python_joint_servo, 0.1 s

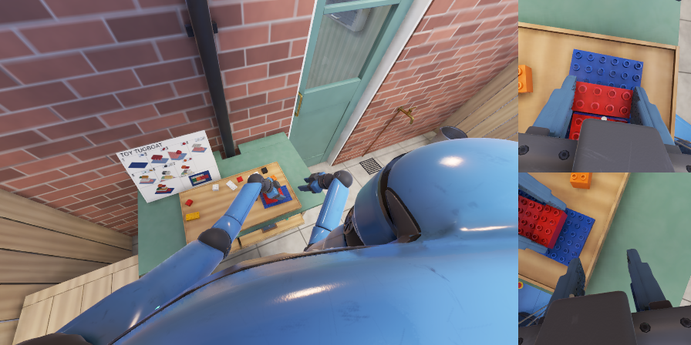R joints 48 -4 105 34 -92 -74, 410 -396 123, 50 29 -82, 50 -87 0, 50. L joints -45 31 46 32 -55 -61, 439 -280 65, -3 -59 -81, -100 5 0, 62. Torso joints 845. Base. Camera 95 -26 897, 50 -20 -84, -37 -93 0
right.servo_j([0.841, -0.077, 1.832, 0.596, -1.605, -1.296])
right.gripper.move(0.050)
left.servo_j([-0.783, 0.533, 0.805, 0.561, -0.968, -1.072])
left.gripper.move(0.062)
torso.move(0.845)
base.move(0.000, 0.000, 0.000)

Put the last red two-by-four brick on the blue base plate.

left.servo_j([-0.782, 0.530, 0.805, 0.562, -0.965, -1.075])
left.gripper.move(0.053)
